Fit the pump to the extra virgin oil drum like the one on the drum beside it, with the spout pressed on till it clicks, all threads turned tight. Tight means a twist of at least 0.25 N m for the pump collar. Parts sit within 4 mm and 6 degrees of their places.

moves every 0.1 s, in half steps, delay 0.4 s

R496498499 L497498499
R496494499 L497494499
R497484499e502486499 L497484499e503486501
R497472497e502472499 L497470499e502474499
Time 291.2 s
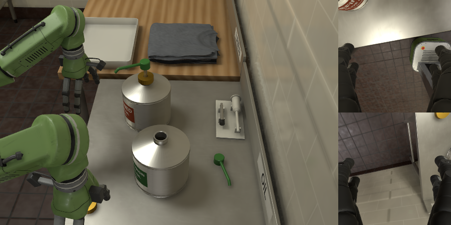C542 R456665347500600500524500597126t518426647i518574647m482574647r482426647e382621336 L431682468500600500476500403126t518574647i518426647m482426647r482574647e364645437

R497458497e502460499 L497456497e503462501
R495448497e504452501 L495448497e504454501
R496446499e504452501 L497448499e504452501
R496452499e503454501 L497450499e504454501
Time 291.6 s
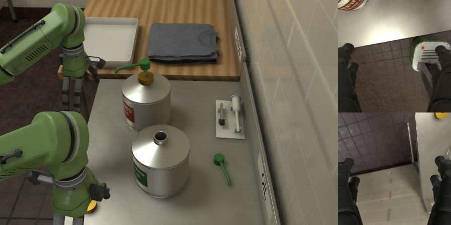C542 R456663347500600500524500597126t518426647i518574647m482574647r482426647e382620336 L431680468500600500476500403126t518574647i518426647m482426647r482574647e364643437

R496458499e502456499 L497456499e503458501
R497458499e502456499 L497456499e502458499
R497454497e502456499 L497454499e503458501
R495454497e502456499 L497454499e503458501
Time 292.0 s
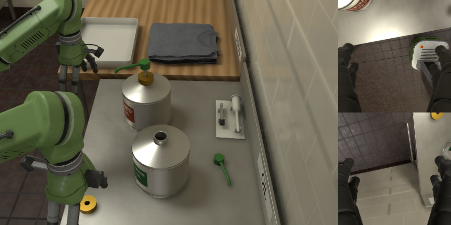C542 R456653347500600500524500597126t518426647i518574647m482574647r482426647e382610336 L431669468500600500476500403126t518574647i518426647m482426647r482574647e365634437

R495454497e502456499 L497454497e503458501
R496456499e504458501 L495456497e502458499
R497456499e504458501 L497456499e503458501
R496458499e502458499 L497458499e503458501
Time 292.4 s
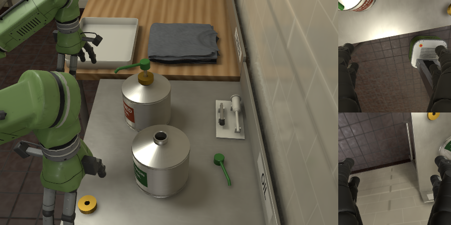C542 R456643347500600500524500597126t518426647i518574647m482574647r482426647e382601336 L431660468500600500476500403126t518574647i518426647m482426647r482574647e365625437

R495462497e502462499 L497462499e502462499
R495472497e500470500 L497472497e500470500
Re502484499 L497484497e500484500
Le501496502
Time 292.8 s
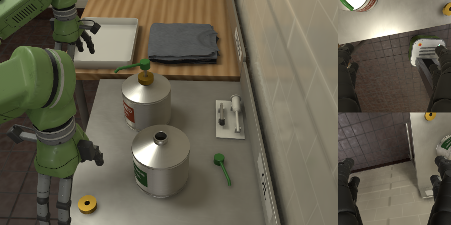C542 R456634347500600500524500597126t518426647i518574647m482574647r482426647e382592336 L431651468500600500476500403126t518574647i518426647m482426647r482574647e365615437

R497498499
L497498499
hold
hold
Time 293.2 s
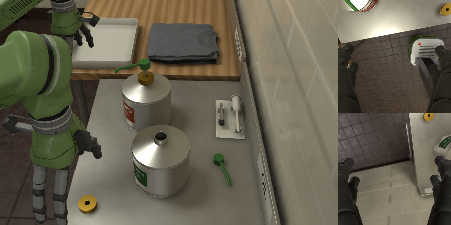C542 R456630347500600500524500597126t518426647i518574647m482574647r482426647e381586336 L431646468500600500476500403126t518574647i518426647m482426647r482574647e364609437

B501502499
B502507496
B503514492
B504521488
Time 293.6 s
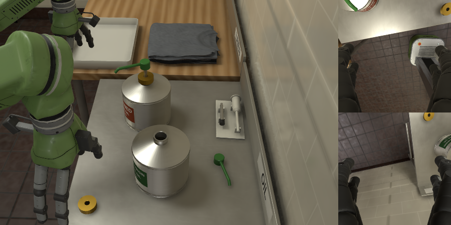C542 R456630347500600500524500597126t518426647i518574647m482574647r482426647e382586336 L431646468500600500476500403126t518574647i518426647m482426647r482574647e364609437

B506528485
B508533482
B510538479
B511543477
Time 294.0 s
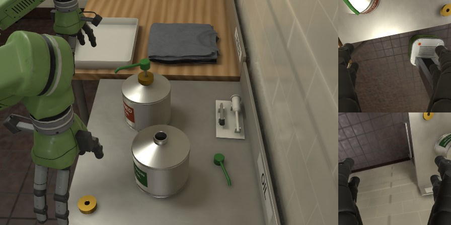C542 R457630347500600500525500597126t518426647i518574647m482574647r482426647e382585338 L434646468500600500475500403126t518574647i518426647m482426647r482574647e366609439

B511548474
B512551472
B514554470
L496498501 B515556469
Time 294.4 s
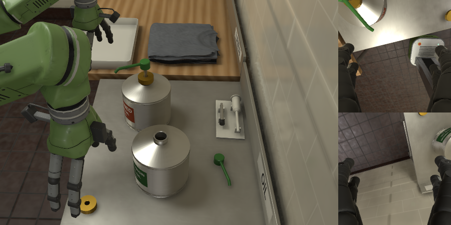C542 R462630352500600500531500595126t518426647i518574647m482574647r482426647e387585346 L446646475500600500469500405126t518574647i518426647m482426647r482574647e376609448

B515558467
B515559467
B515560467
B515560467
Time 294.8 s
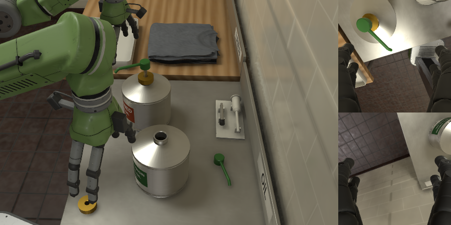C542 R470630359500600500539500592126t518426647i518574647m482574647r482426647e394585359 L464646482500600500461500408126t518574647i518426647m482426647r482574647e392609461

B514559467
B514558468
B514555470
B513552471
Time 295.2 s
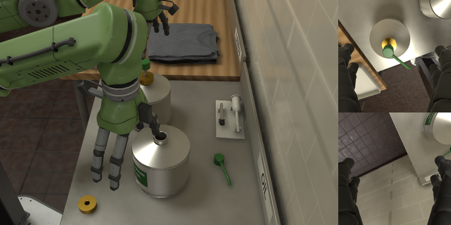C542 R481630365500600500547500588126t518426647i518574647m482574647r482426647e404585372 L487646489500600500452500412126t518574647i518426647m482426647r482574647e412609474

B512548473
B511544475
B510539479
B508534481
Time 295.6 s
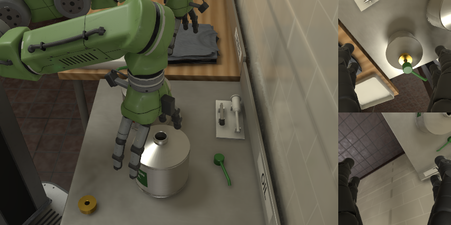C542 R490630371500600500555500583126t518426647i518574647m482574647r482426647e415586385 L508646493500600500445500417126t518574647i518426647m482426647r482574647e432609486

B506528484
B505522488
B504516492
B502509495
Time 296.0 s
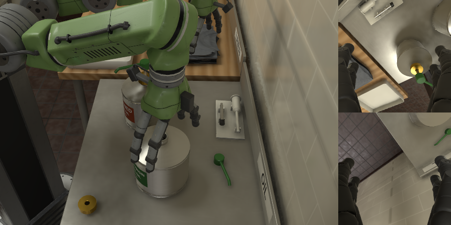C542 R498630374500600500561500579126t518426647i518574647m482574647r482426647e425586393 L525646494500600500439500421126t518574647i518426647m482426647r482574647e449609493

hold
hold
hold
hold
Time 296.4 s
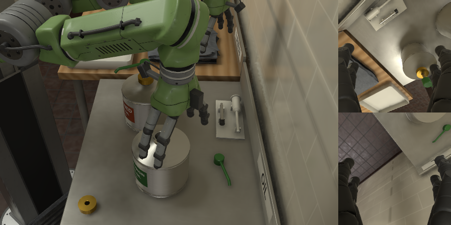C542 R502630375500600500564500577126t518426647i518574647m482574647r482426647e430586398 L532646495500600500436500423126t518574647i518426647m482426647r482574647e458609496

hold
hold
hold
hold
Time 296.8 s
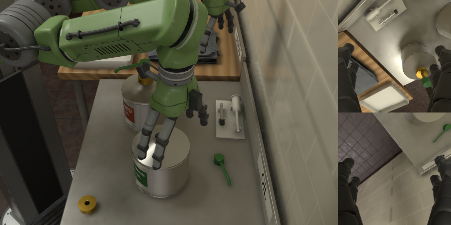C542 R501630374500600500564500577126t518426647i518574647m482574647r482426647e430586398 L532646494500600500436500423126t518574647i518426647m482426647r482574647e459609496

hold
L496504499500516500500t500499500i500501500m500501500r500499500
L498516501500534500500t500493500i500507500m500507500r500493500
R496498501 L503528503500554500500t500488500i500512500m500512500r500488500
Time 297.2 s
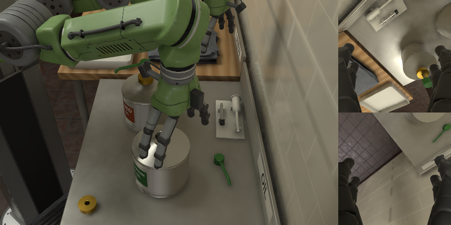C542 R502630375500600500564500577126t518426647i518574647m482574647r482426647e430585398 L532646495500600500436500423126t518574647i518426647m482426647r482574647e459609496

L508536504500568500500t500489500i500511500m500511500r500489500
L508540504499576498500t500491500i500511500m500511500r500489500e507534502
Re504498499 L506540504499576498500t500494500i500511500m500511500r500489500e504524501
L505540503500576500500t500495500i500511500m500511500r500489500e501514502
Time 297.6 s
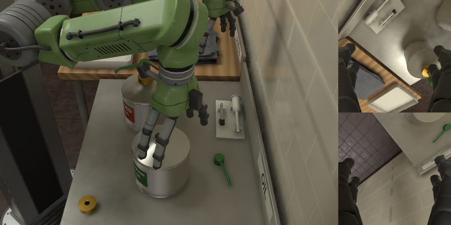C542 R502630375500600500564500577126t518426647i518574647m482574647r482426647e430586398 L532649495500600500424500435123t518570647i518430647m482430647r482570647e459611496

L505540503500578500500t500495500i500511500m500511500r500489500
L508542504499578498500t500494500i500511500m500511500r500489500
L508542504499578498500t500492500i500511500m500511500r500489500
L509542503499578498500t500492500i500511500m500511500r500489500
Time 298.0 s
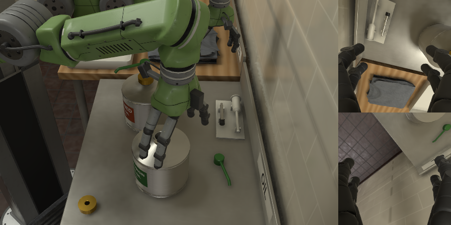C542 R502630375500600500564500577126t518426647i518574647m482574647r482426647e430586398 L535658496500600500401500484097t518558647i518445647m482445647r482555647e460618497

L508542504500576500500t500491500i500512500m500512500r500488500
L508542504500576500500t500491500i500510500m500510500r500490500
L508540504499576498500t500491500i500505500m500505500r500495500
L506540504499578498500t500490500i500503500m500503500r500497500
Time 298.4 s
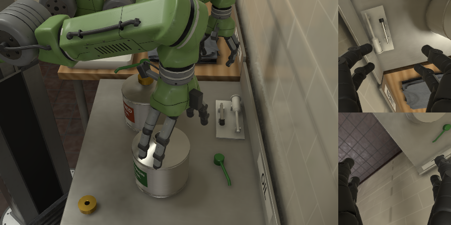C542 R502630375500600500564500577126t518426647i518574647m482574647r482426647e430585398 L537667496500600500408500540077t518550647i518457647m482457647r482543647e462624497

L505540503499578498500t500496499i500507498m500507498r500493498
L508542504500578500500t500481495i500530490m500530490r500470490
L508542504500576500500t500496500i500501500m500501500r500499500
L508538504500576500500t500487498i500512497m500512497r500488497
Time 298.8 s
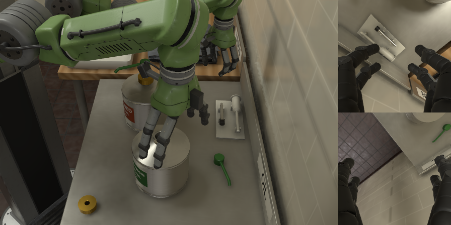C542 R502630375500600500564500577126t518426647i518574647m482574647r482426647e430585398 L539676498500600499444500583056t518539647i518467647m482467647r482533647e464631497

L505538503500578500500t500505502i500484504m500484504r500516504
L505538503500578500500t500504501
L503538503498576501500
L503536503498576501500
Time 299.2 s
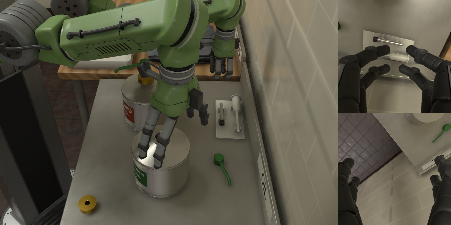C542 R502630375500600500564500577126t518426647i518574647m482574647r482426647e430585398 L541686498498600499497501600029t518527645i518482644m482482644r482518644e466636498

L503536503499576503500
L503534501499578503500
L503532501497578503500
L502532499497578503500
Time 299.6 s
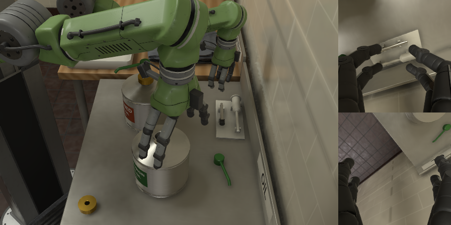C542 R502630375500600500564500577126t518426647i518574647m482574647r482426647e430585398 L543694499497600499551502586044t518530646i518470646m482470646r482530646e468640498

L500532500497576503500
L498526501496566501500
L498520501496556499500
L496518501497542499500
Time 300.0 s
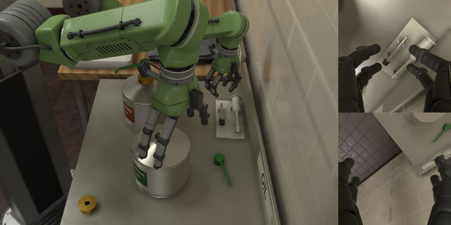C542 R502630375500600500564500577126t518426647i518574647m482574647r482426647e430585398 L544702500494600500589505545045t518531646i518469646m482469646r482531646e470641498

L496516501498526501500
L496510499500512500500
hold
hold
